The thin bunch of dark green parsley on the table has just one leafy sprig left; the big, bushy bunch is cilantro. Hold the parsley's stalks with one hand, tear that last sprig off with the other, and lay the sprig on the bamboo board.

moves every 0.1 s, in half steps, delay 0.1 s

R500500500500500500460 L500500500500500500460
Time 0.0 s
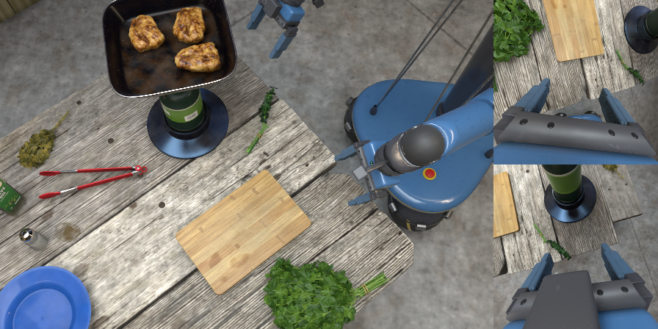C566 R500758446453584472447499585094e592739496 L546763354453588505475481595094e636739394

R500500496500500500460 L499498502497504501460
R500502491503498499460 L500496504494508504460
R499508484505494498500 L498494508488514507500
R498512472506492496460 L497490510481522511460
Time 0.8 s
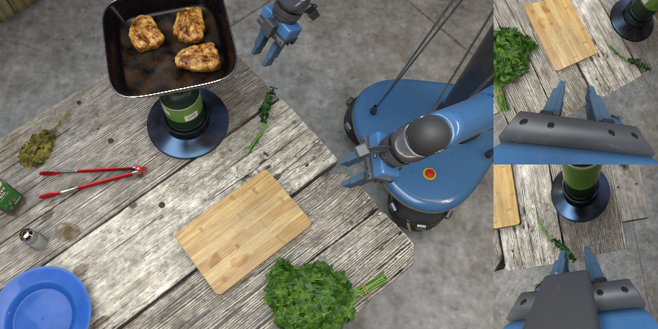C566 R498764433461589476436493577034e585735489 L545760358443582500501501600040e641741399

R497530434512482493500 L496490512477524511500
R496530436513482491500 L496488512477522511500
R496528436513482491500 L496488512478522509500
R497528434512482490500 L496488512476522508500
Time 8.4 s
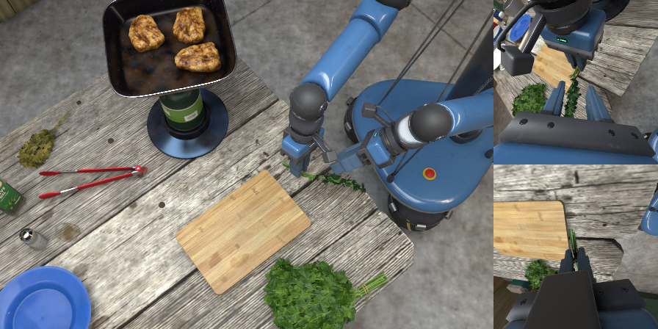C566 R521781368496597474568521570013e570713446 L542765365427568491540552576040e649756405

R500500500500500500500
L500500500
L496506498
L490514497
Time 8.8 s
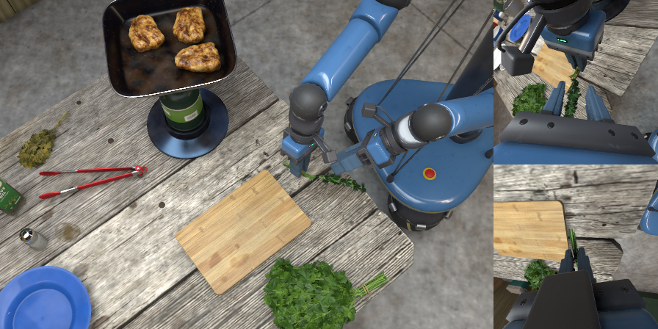C566 R521781368497597475569521570013e570713446 L542765365427568491540552576040e649756405

L485522495
L481526493500500500497
L482528491
L482528491
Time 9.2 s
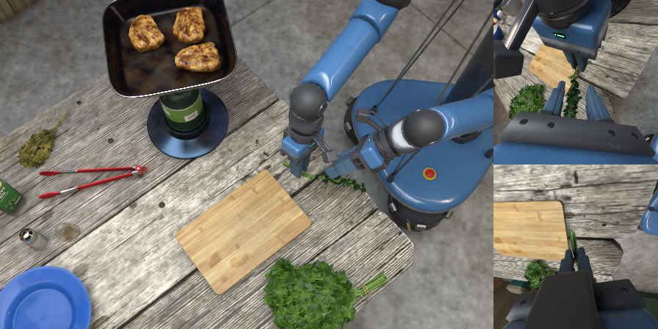C566 R521781368496597475569521570013e570713446 L538770364427568491540552576040e648756404

L486524493
L488518496
L495508497499500502497
L500502500
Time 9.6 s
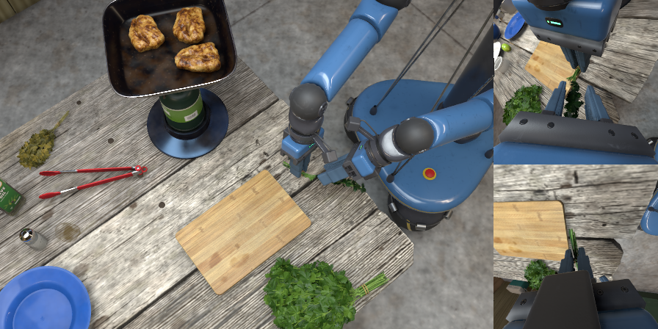C566 R521781368496597475569521570013e570713446 L535775362427568491540552575034e646756403

R500498500 L502500501500500500497
hold
L500498500500500500497
hold
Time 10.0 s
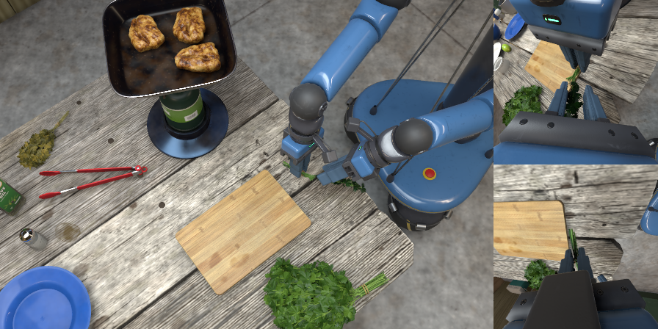C566 R521781368496597475569521570013e570713446 L535775362427568491539553575028e646756403

L500500500500500500497
hold
L500498500500500500497
hold
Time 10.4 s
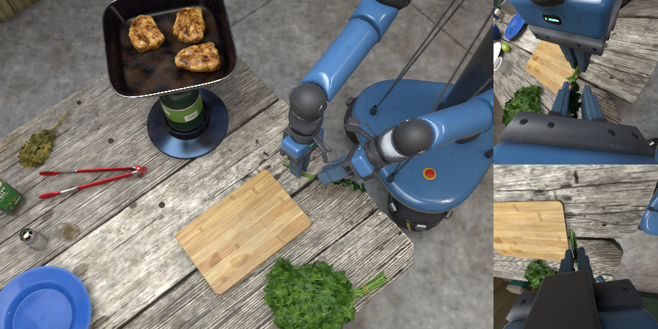C566 R521781368496597475569521570013e570713446 L535775362427568491540553575022e646756403

L502500501500500500497
hold
L500500500500500500497
hold
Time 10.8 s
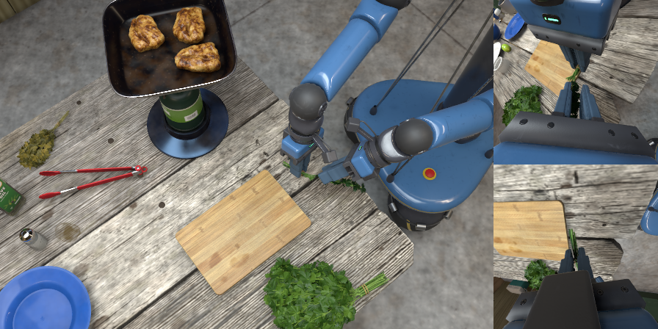C566 R521781368496597475569521570013e570713446 L535775362427568491540553575016e646756403

L500498500500500500497
hold
L500500500500500500497
hold
hold
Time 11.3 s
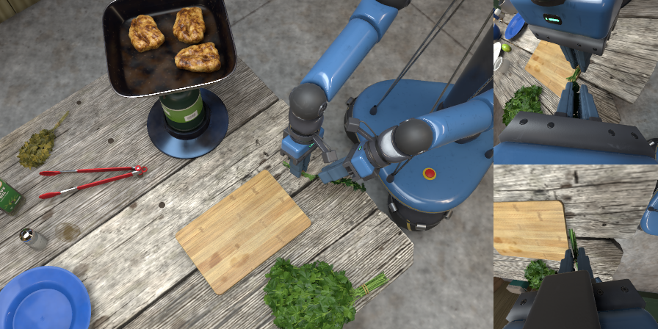C566 R521781368497597475569521570013e570713446 L535775362427568491539553575014e646756403

hold
L501496503
L499490506502502505500
L497484510505506509500
L496480512505506512500
L496478512505506512500
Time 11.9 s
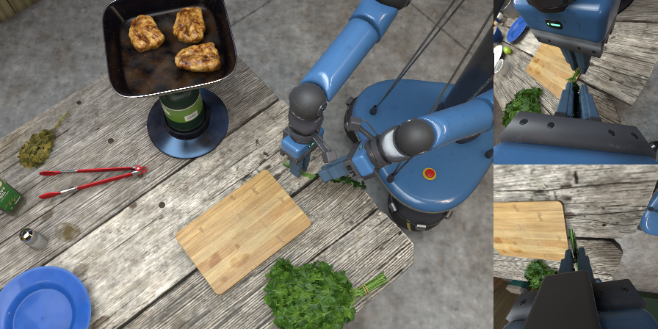C566 R521780368497597475569521570013e570713446 L535773363424565494539553575014e648756404

L496480512505506512500
L498486508505504509500
hold
L500492504
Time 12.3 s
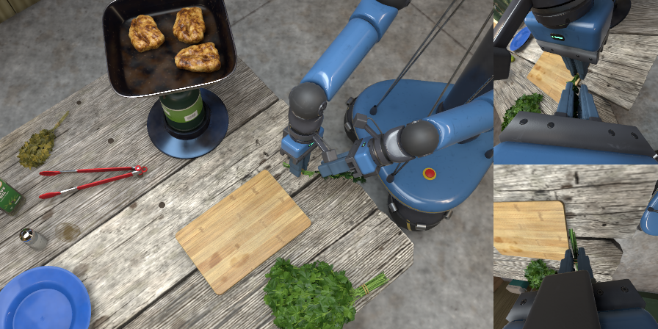C566 R521780368496597475568521570013e570713446 L534770365420560497538553576014e648756404

L501494503501502503497
L499494502
hold
L499494502503500504500
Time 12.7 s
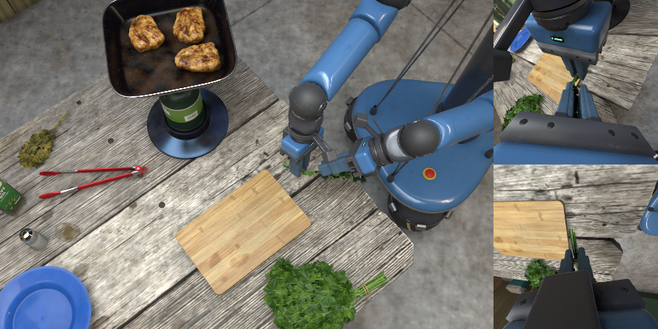C566 R521780368496597475568521570013e570713446 L534770365420560498538553576013e648756404

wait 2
R502504501500502500497 L501494503501500503496
R502504501500502500497 L499494502503502504500
R502504501500500500505 L498490504506504510500
L497486505509506518500
L497488505509508518500
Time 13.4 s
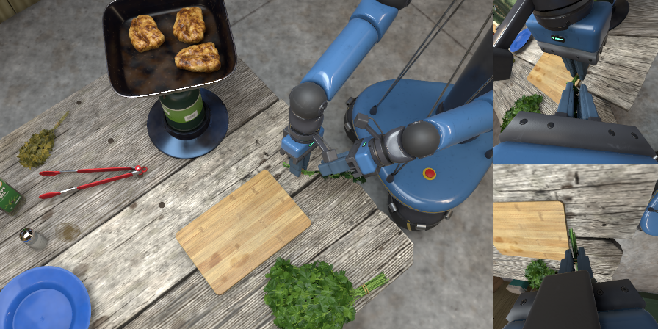C566 R521780368496597475568521570012e570713446 L534769365418557501537553576013e649756404

R500500500 L498492504508508515500
L499494502504506511500
hold
L500500500500500500500
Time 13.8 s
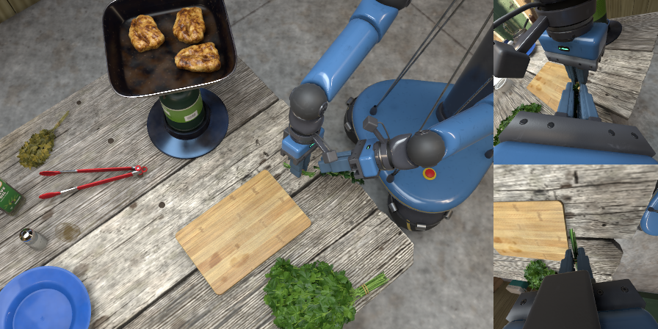C566 R521781368496597475568521570012e570713446 L534767366413548507535553577013e650756405

hold
R500498500500500500508 L498500499500500500508
R497500505501494503500 L495500497503498499500
R493504510502486505500 L487504494504496497500
R486508520502472510500 L476510486506492496500
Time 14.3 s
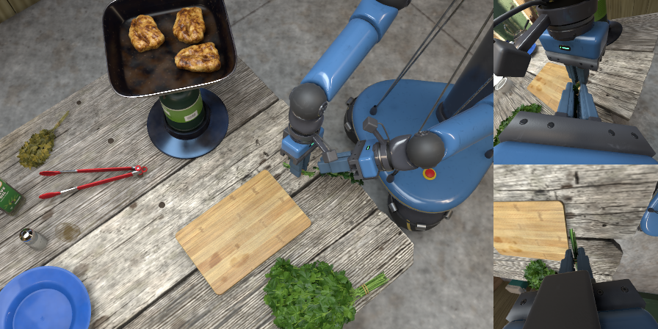C566 R521781368496597475566521572012e570714447 L533767366413549507535552578013e649756404

R480510528504460515500 L466514479511488496500
R475510532505452518508 L453518472514486494500
R473510531504448520500 L444524468517484493500
R472512533504448520500 L442524464517480493500
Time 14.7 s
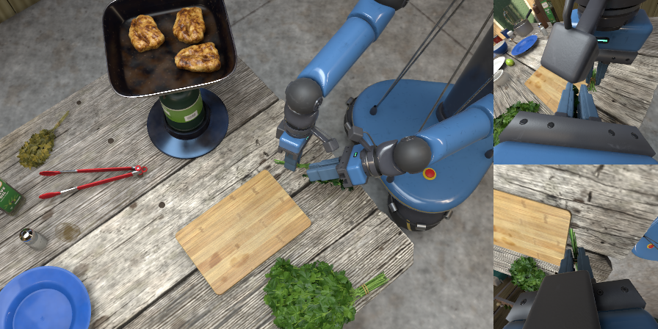C566 R516783374492597476537525589012e570719452 L524771360414552503530543585013e640754399

R474514534505448521500 L444524464520480492500
R474512534508448520500 L444522464519480494500
R473512536508448520500 L444522465517480493500
R472510535508448520500 L444522468519478494500
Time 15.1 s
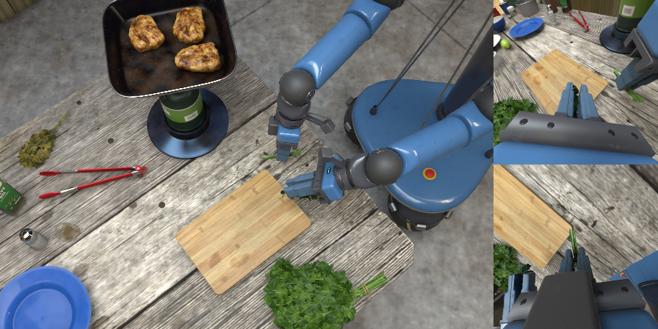C566 R510786382488596476495524597012e570724457 L511777352417556499518529594013e627750392

R473512536510448521500 L447522467518478495500
R472510533510448521500 L451522469518480495500
R474512534511448519500 L452520470518480495500
R472510535511448519500 L452518470518478495500
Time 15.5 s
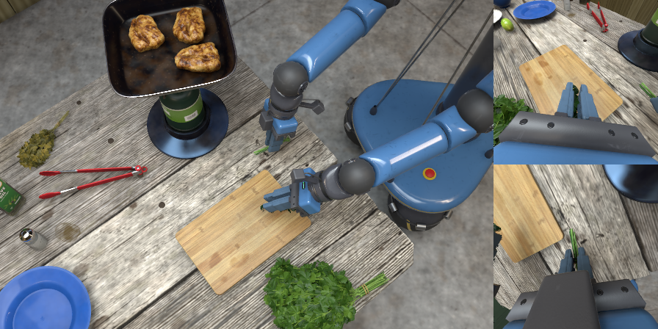C566 R504788389482596477455513588012e569727461 L499782345420560494504515599013e615743386

R473514536513448520500 L452520470518478495500
R474516534513448520500 L459528475515482496500
R475518532511452519500 L467534481513486497500
R481530524507466512500 L481536488507490499500
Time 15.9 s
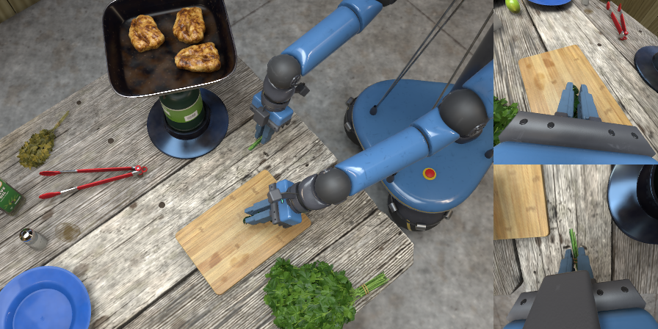C566 R498791397478595477423498564012e569730465 L489788339423563490489502599013e602732381

R490540515505480509500 L494534495
R497534505502490505500 L501528498
R501526503502496501520 L501516498500500500522
R500514500500500500500 L503512499
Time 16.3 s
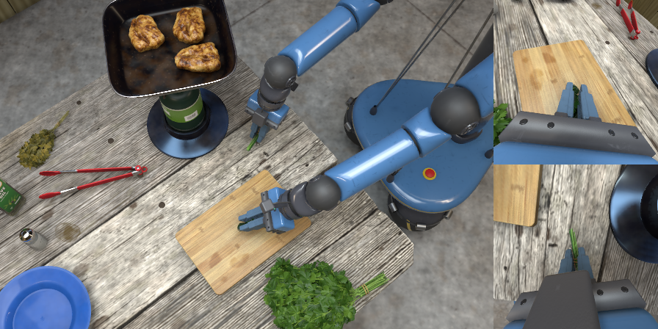C566 R496799400476594477415491553012e568730466 L488794338423563489486500599013e599728379

hold
R501502498
hold
hold
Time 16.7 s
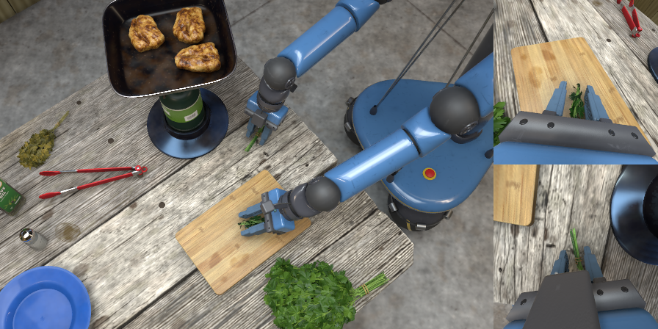C566 R495800400476594477416491553032e568730466 L487795338423563489486500599035e598728379

L500500500
L500500500
hold
hold
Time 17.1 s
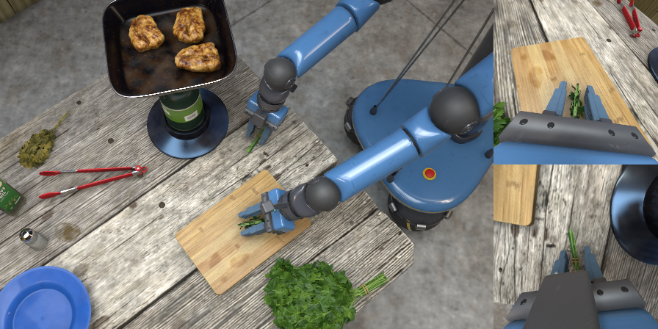C566 R495800400476594477416491553032e568730466 L488795338423563489486500599035e598728379

R504492497 L503490499
R506478501 L504478500
R513456509 L514460503
R525442517 L529448505
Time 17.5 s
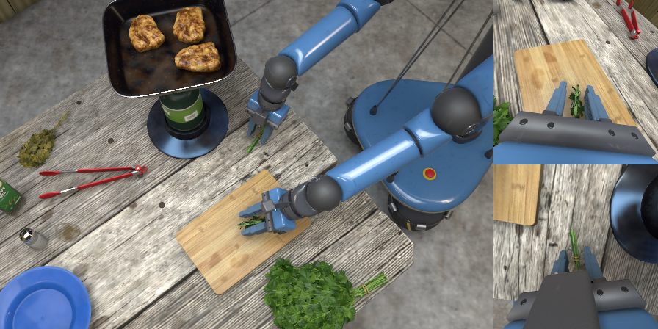C566 R497795400476594477416491553032e571732468 L489791338423563489486500599035e602732380

R540444527 L543448508
R549454531 L549456509
R540470527 L539470506
R523484516 L523482503
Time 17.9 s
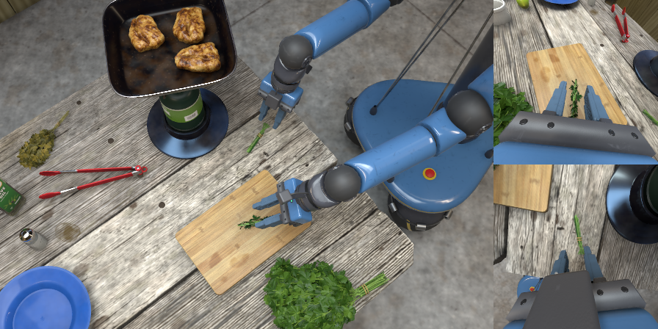C566 R506785406475594477416491553032e578740474 L498781340423563489486500599035e613741385

R510494507 L509492500
L502500501
hold
hold
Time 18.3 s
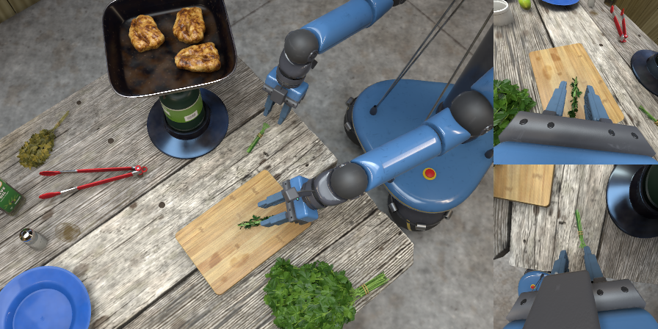C566 R507784407476594477416491553032e579741475 L499780340423563489486500599035e614742385

hold
hold
hold
hold
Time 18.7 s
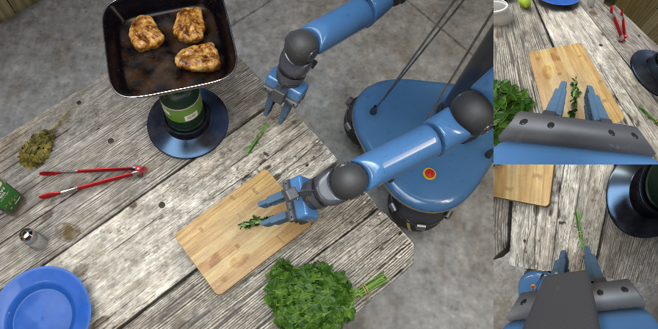C566 R507784407476594477416491553032e579741475 L500780340423563489486500599035e614742385

hold
hold
hold
hold
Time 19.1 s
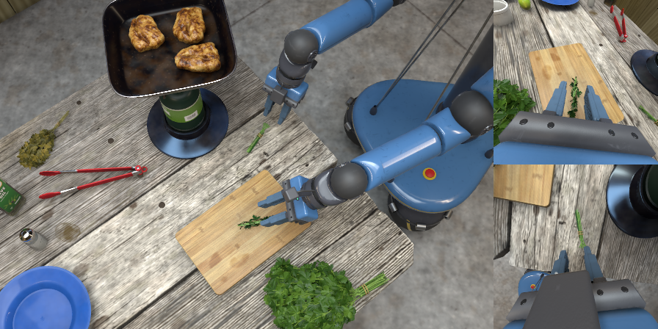C566 R507784407476594477416491553032e579741474 L500780340423563489486500599035e614742385

hold
hold
hold
hold
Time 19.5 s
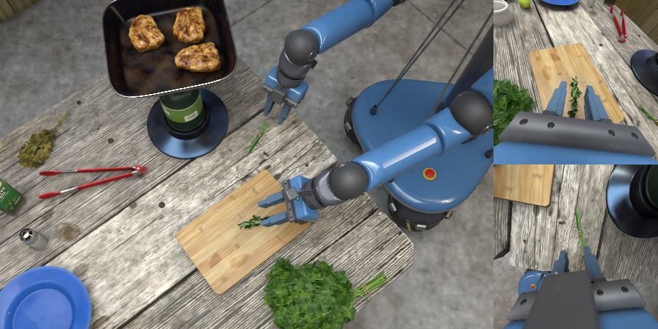C566 R507784407476594477416491553032e579741474 L500780340423563489486500599035e614742385

done
